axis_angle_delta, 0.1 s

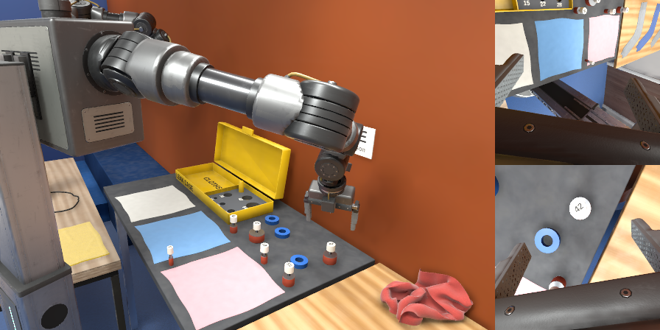R 459 -527 960, 33 9 -94, 26 -97 0, 110. L 535 177 1256, -16 -63 -76, -47 -63 62, 110. Base. Camera -350 -877 1427, 74 59 -34, 63 -78 1

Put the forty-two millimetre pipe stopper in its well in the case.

right position: 0.3 0.0 -0.8; rotation: -0.96 0.27 0.01 0.3; gripper: 7.0
left position: 0.0 0.0 0.0
base: 0.0 0.0 0.0
